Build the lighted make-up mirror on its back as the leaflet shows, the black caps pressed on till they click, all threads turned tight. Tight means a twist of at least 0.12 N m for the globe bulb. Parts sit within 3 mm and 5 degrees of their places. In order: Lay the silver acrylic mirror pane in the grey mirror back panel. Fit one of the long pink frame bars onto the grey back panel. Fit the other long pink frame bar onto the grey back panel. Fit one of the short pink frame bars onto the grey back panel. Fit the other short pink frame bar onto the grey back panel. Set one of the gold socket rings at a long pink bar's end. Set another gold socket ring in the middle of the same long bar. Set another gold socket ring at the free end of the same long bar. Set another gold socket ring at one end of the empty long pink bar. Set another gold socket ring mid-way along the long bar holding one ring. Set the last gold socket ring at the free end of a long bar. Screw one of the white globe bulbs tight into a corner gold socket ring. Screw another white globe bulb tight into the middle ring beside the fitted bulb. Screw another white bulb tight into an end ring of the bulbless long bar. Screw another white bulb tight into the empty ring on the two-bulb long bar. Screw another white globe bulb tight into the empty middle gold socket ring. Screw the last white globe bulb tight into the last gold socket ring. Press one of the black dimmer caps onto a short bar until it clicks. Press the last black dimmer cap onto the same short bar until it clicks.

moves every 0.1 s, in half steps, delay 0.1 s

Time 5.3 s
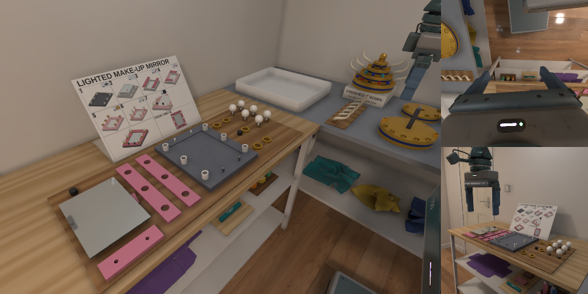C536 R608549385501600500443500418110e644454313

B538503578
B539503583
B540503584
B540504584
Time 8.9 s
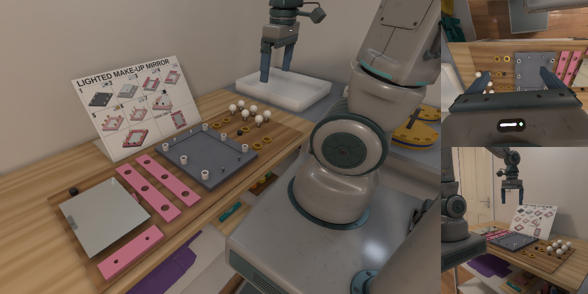C536 R540549412501600500436500424110e568454337

R498500500
hold
hold
hold
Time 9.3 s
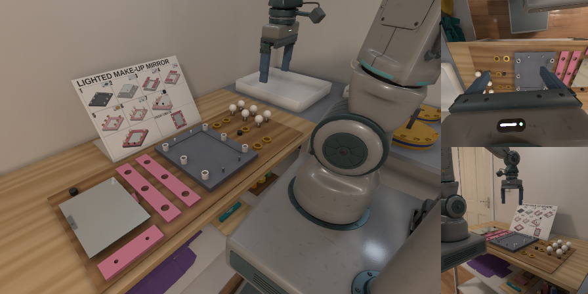C536 R540549412501600500436500423110e568454337

R474512483503500497500 B500500500
R445524465507502494500
R421536448510502492500
R414540444512502489500
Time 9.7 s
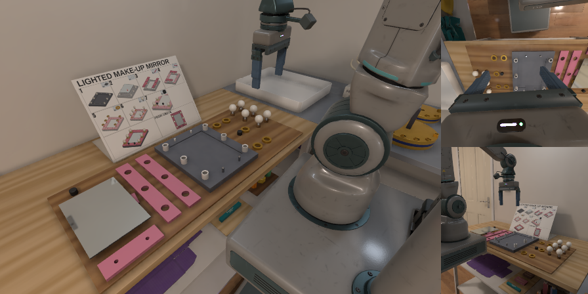C536 R530553406504600504435506424110e568454336

R409542442512500489500
R409540442510500490500
R409540442510502492500
R409540442510502492500
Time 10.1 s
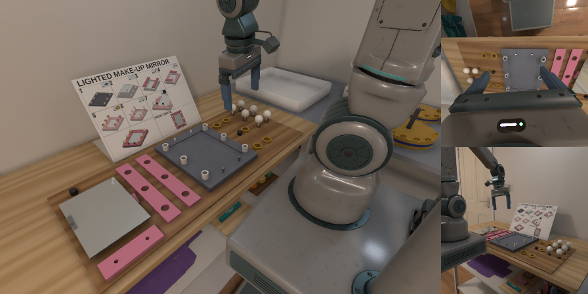C536 R512561394513598512436518425110e559454339

R409540442512502491500
R409540442512502489500
R409540442510502490500
R407540443510502492500
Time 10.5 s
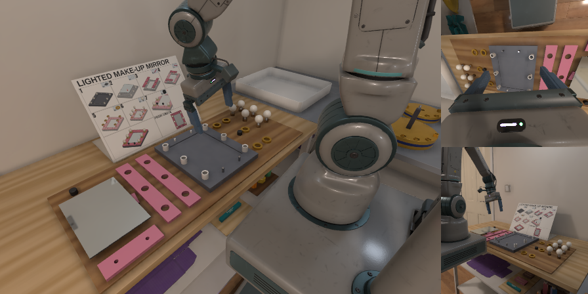C536 R493570383520596520437529428110e542455343

R409540442510502492500
R409540442512502491500
R409538442512502489500
R409538442512500489500e395546479
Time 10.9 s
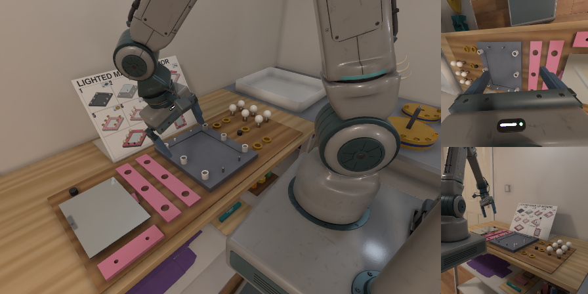C536 R475578371527592528438539432110e521462344

R409540442510500492500e397552472
R409540442510502492500
R409540442510502492500
R409540442512502489500
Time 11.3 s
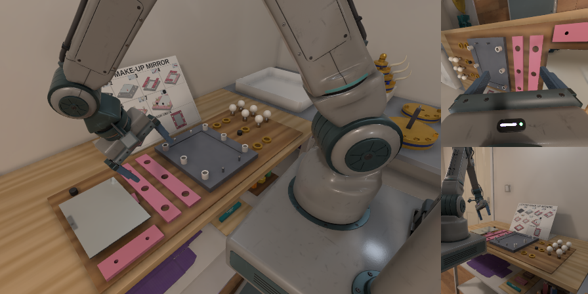C536 R456586360534587535441549436110e500474338

R409538442512500489500
R409538442512500489500
R409538442510500492500
R409540442510502492472
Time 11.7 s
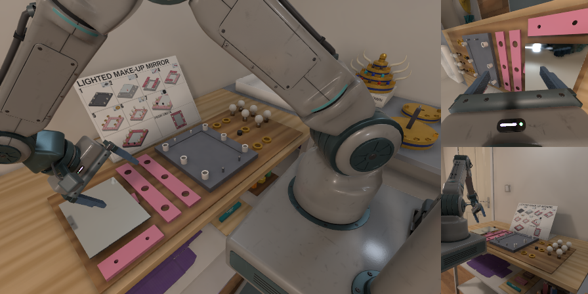C536 R437594348541581542445559441110e483492330

R407540443512502491500
R410538446512500491460
R422536452510500492469
R434534462508500492500
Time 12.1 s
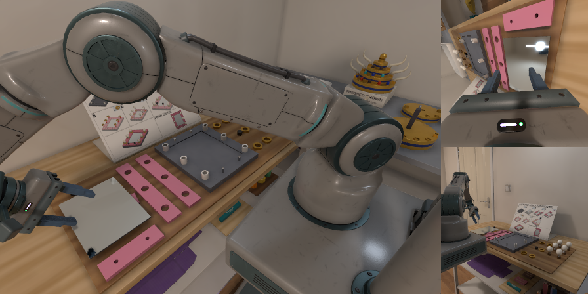C536 R420601337547574548448567447051e470518321

R446536471509500494472
R464546484505500497500
R483552496
R495540503500500500500
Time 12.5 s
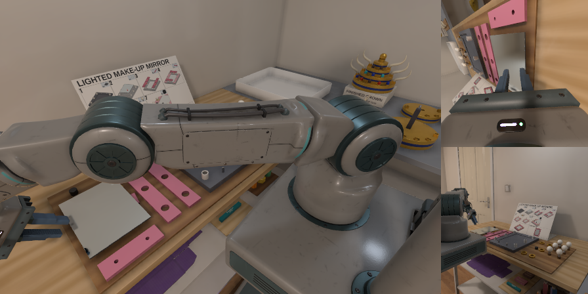C536 R412611333550571550450571450023e465542318

R501522504
hold
R500502502
hold
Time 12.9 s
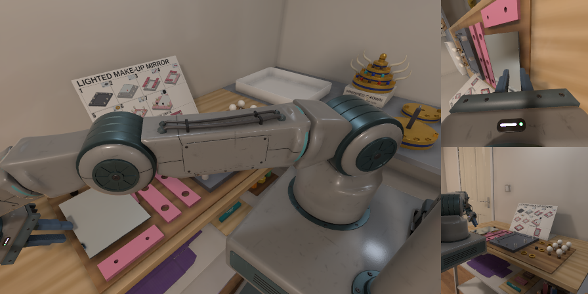C536 R412613333550571550450571450023e465545318

hold
hold
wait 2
R510516508
R518530516
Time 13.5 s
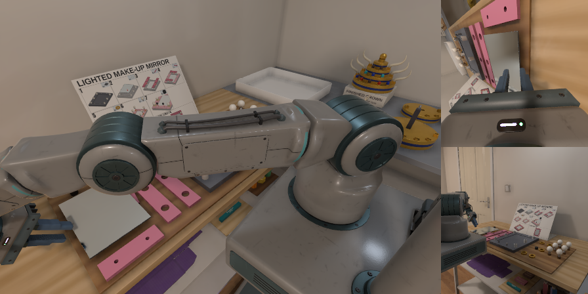C536 R412615333550571550450571450023e465544319

R521534520
R516526517
R513518511
R508512508
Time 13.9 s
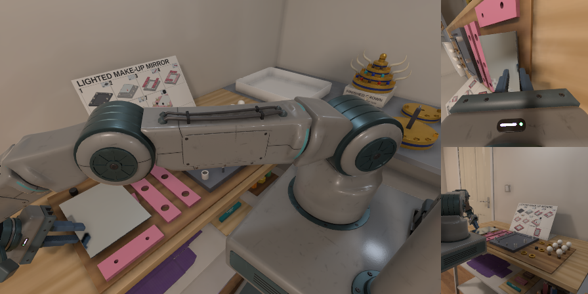C536 R416620337550571550450571450023e465540320

hold
hold
hold
R502500500500500500477
hold
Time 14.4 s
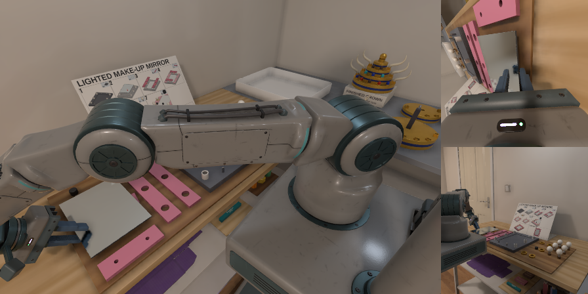C536 R416621337550571550450571450023e465540320

hold
hold
hold
hold
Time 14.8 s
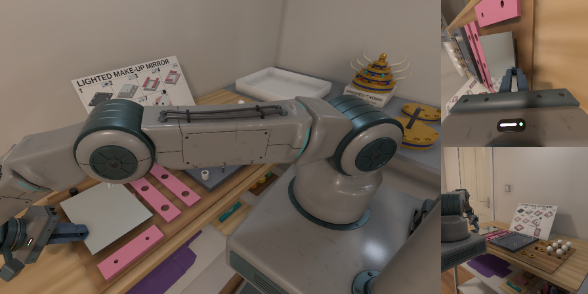C536 R417621337550570551451572450012e465540320

R500488500
R500472502
R503456503
R506448507
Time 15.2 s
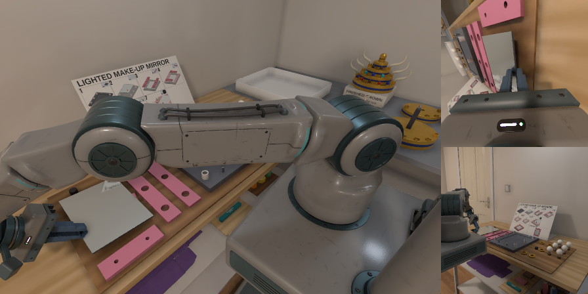C536 R417618337550570551451572450010e466538320

R511438512
R516432517
R521430522
R527432527
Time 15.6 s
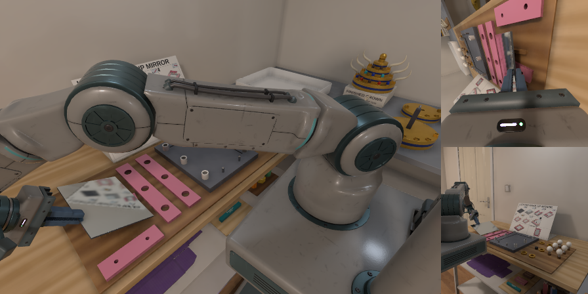C536 R420604340550570551451571450006e469521321

R529432530
R532432534
R538434541
R546440549
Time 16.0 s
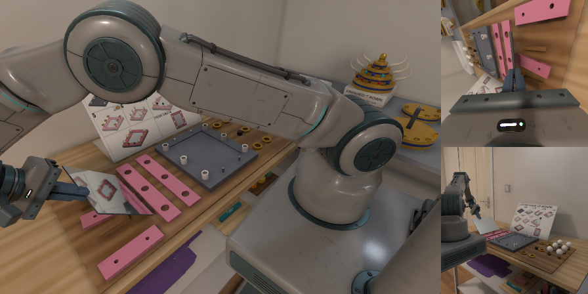C536 R426591347549571550450570449003e475505325

R556460557e538432531
R563482564e536440533
R567496569e534450531
R567500571e533454529
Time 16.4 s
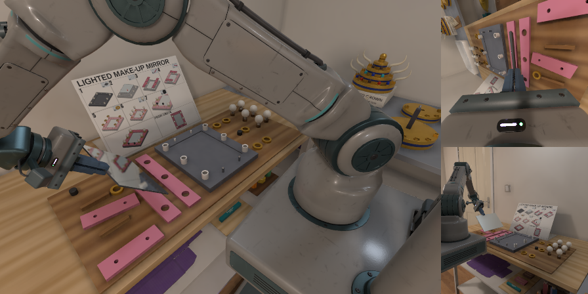C536 R437584358549571550450570449003e483492331

R567500569
R569498569
R567498569
R567498569
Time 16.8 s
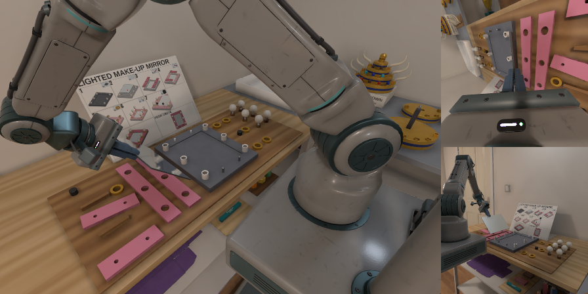C536 R449584371549571550450570449003e488485336

R567498569
R569498569
R569498569
R567498569
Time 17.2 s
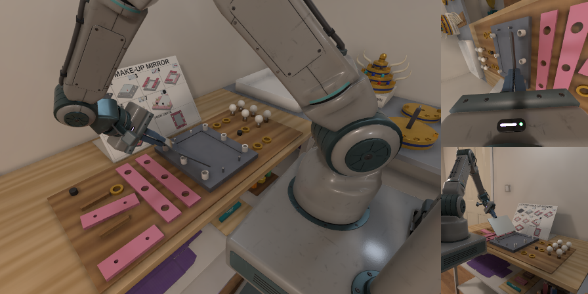C536 R465584386550571550450570449003e496478342

R567498571
R567500569502500500500
R567500569
R562506564
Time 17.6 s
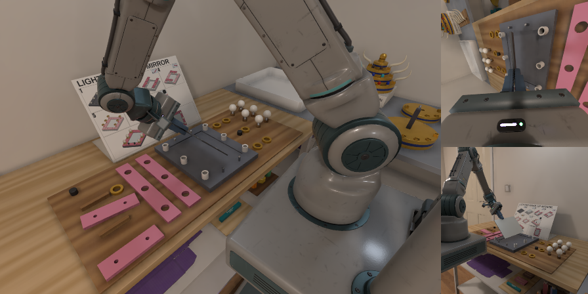C536 R477584399549571550450570449003e500475346

R545518547
R527530527
R510530510
R503520503
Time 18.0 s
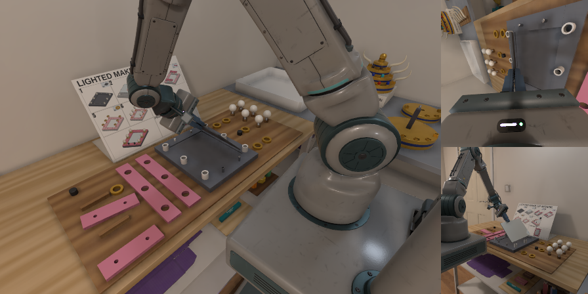C536 R487589409550571550451570449003e500475351

hold
R500502500
hold
hold
hold
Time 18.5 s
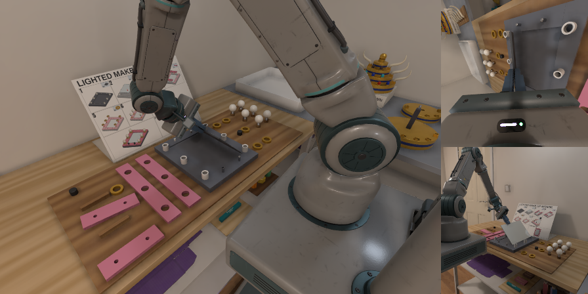C536 R487591409550571550451571449003e499476351

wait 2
R507506505502502500500
R512514510
R510514508
R503510503
R500504500
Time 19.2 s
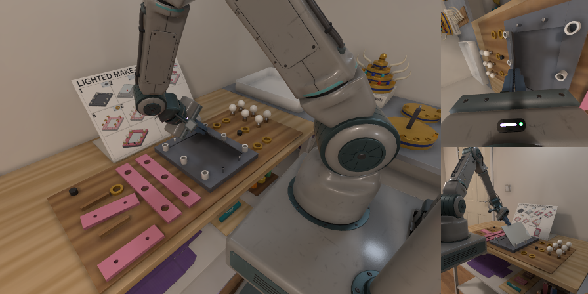C536 R489593411550571550450571450003e498477352

hold
hold
R500506498500500502510
R497516495500500500523
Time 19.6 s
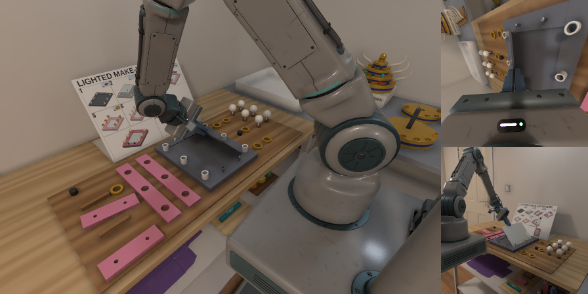C536 R489594410550571550450571450005e497478352

R489534488500500500500
R482546484
R479552480
R482554484
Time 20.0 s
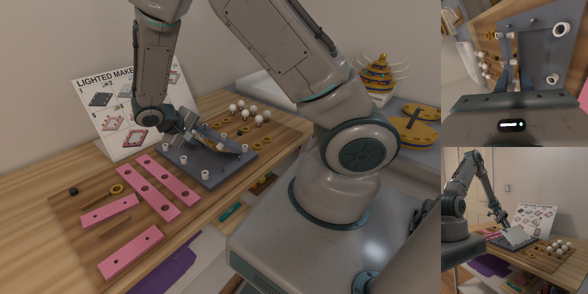C536 R486602407550571550450571450026e491484351

R487552487
R492546490
R494536491
R495528495
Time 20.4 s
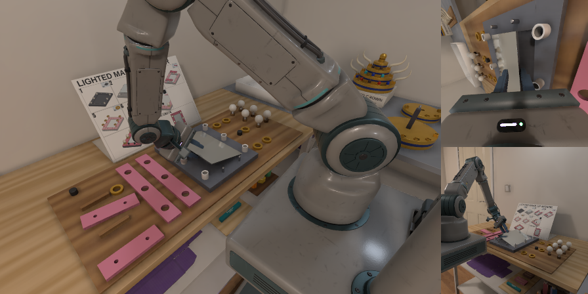C536 R484612405550571550450571450027e485491351

R495522497
R495516495
R494510493
R492502490
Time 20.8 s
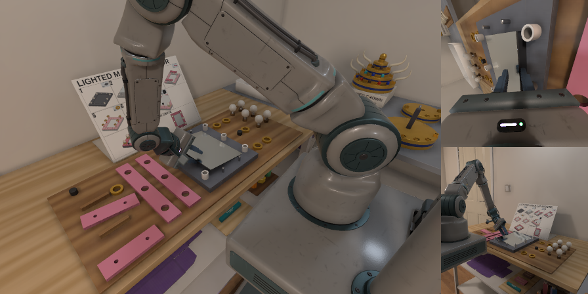C536 R482615404550571550450571450026e482494350

R492500490
R492498492
hold
R498500498
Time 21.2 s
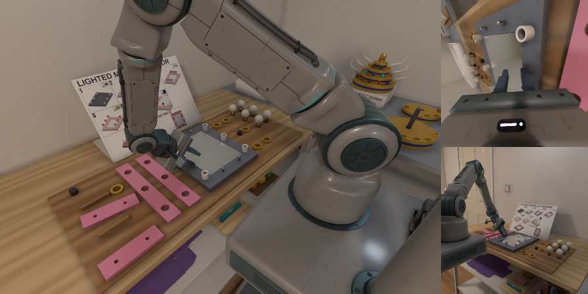C536 R481615402550571550450571450026e482494350

hold
R500500500
hold
R498486498497500503500
R493464497492500508500
R484458491485500516500
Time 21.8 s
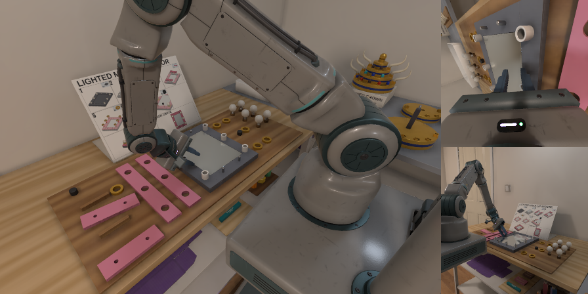C536 R480614402549572549449569449026e485490350

R470474484479500523500
R455494475473500527510
R449502473469500527500
R446502471470500529512
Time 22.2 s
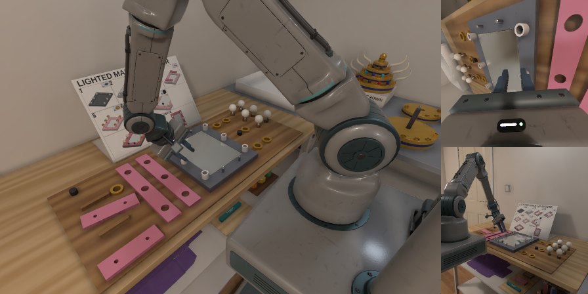C536 R475609399538584539441555441031e492484354

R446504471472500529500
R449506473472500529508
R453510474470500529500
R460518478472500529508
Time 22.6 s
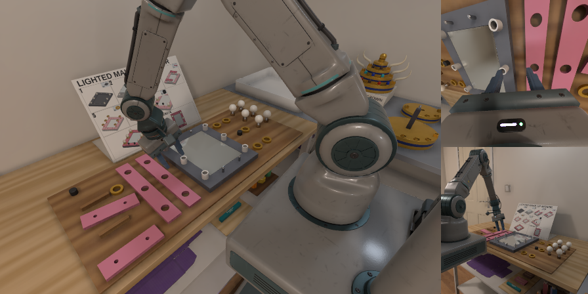C536 R463610393518597518432526431051e499480365

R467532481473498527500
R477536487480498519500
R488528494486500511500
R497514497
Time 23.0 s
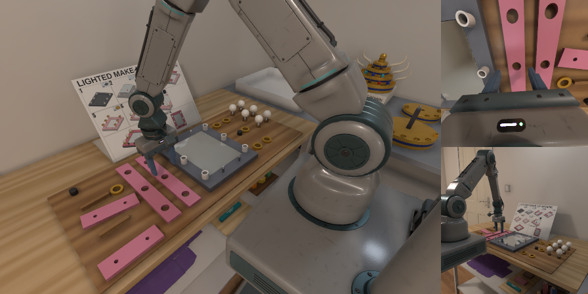C536 R457616389502600502430503429059e502483375

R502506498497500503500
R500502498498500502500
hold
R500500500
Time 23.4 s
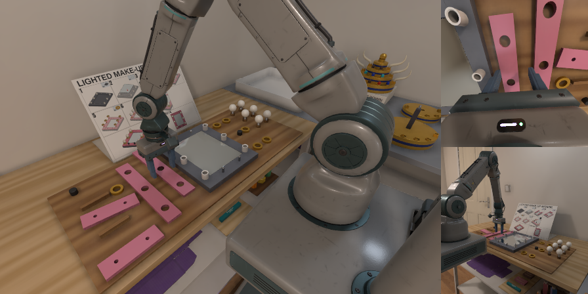C536 R457617389500600500430500429059e502484377

hold
hold
hold
R490484519
R480472537
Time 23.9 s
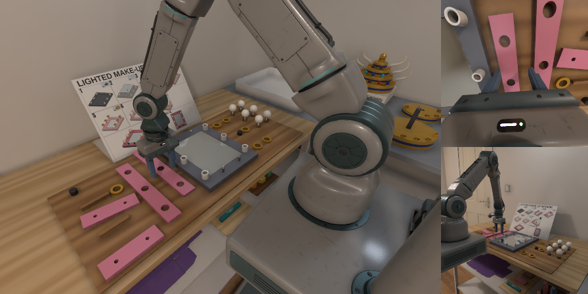C536 R457617389500600500430500429059e502484377

R476476548e512506526
R477494544e502516528
R484506530e496516519
R491508514e494510510
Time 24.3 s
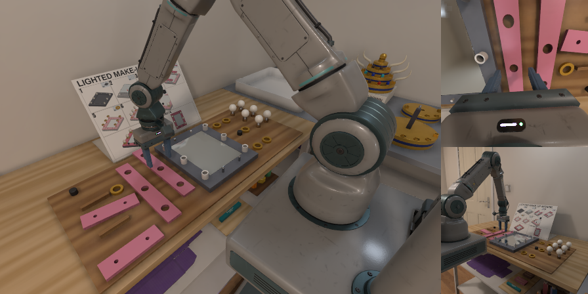C536 R452614398500600500430500429059e504485381

Re497504503
R500502500
hold
hold
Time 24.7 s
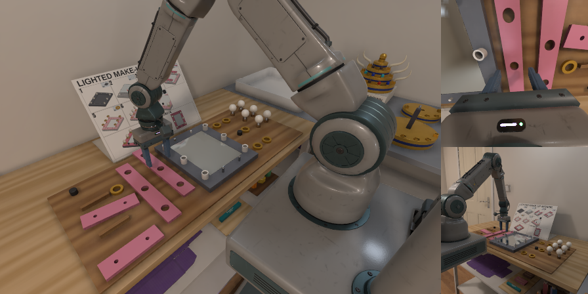C536 R451615399500600500430500429059e503486382

hold
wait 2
R500526502502498500500
R502552502502496500500
R502558500
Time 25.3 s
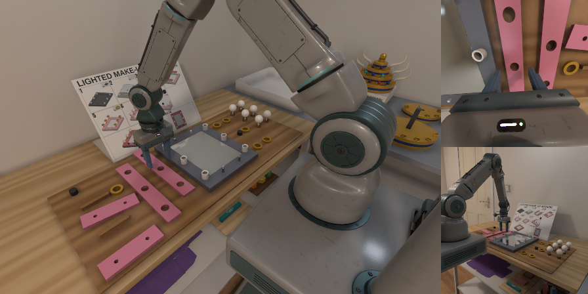C536 R452620399500600500431500428059e500489383

R500540500
R500520500
hold
hold
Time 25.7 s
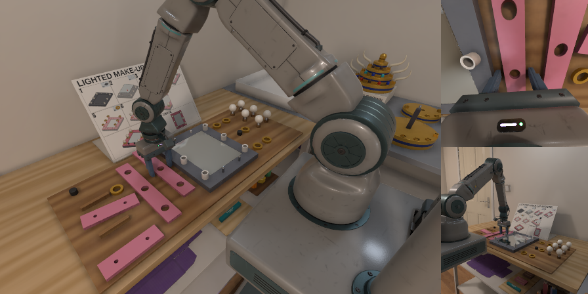C536 R452625399500600500431500428059e498493384

R500500500500500500460
R500500500500500500460
R500500500500500500460
R500500500500500500490
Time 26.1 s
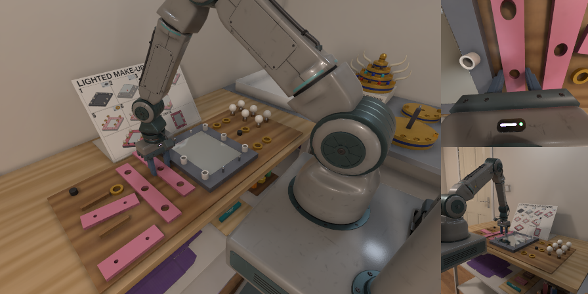C536 R452625399500600500431500428044e498493384

R500500500500500500490
R500500500500500500490
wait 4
R502472500
R507444503
R526424506
R550430511498502500500
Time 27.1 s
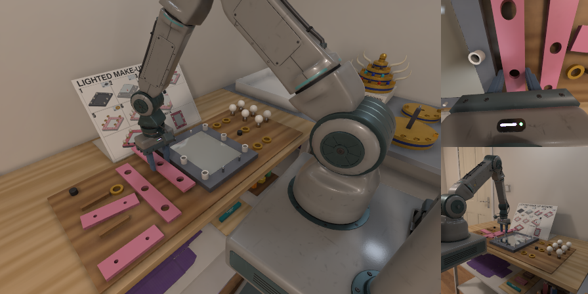C536 R454616399500600501431501428044e503486382

R571454517
R582482518500502500500
R569502515
R543510511500502500500
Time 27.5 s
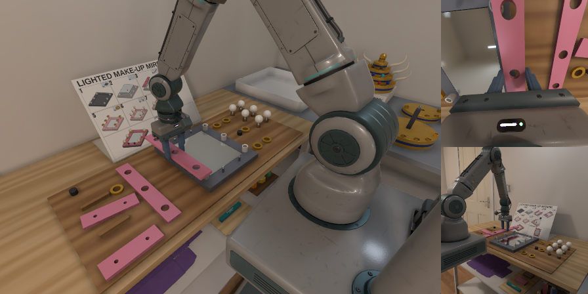C536 R468611402499600500430500428044e514479382

R522512505
R509510502
hold
R498502500
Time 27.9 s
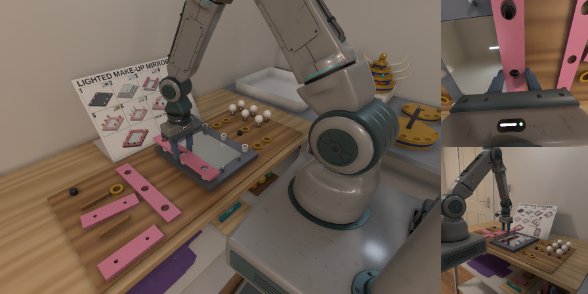C536 R471613403500600500430500429044e514479384

hold
hold
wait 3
R502504500502498498500
R502508500
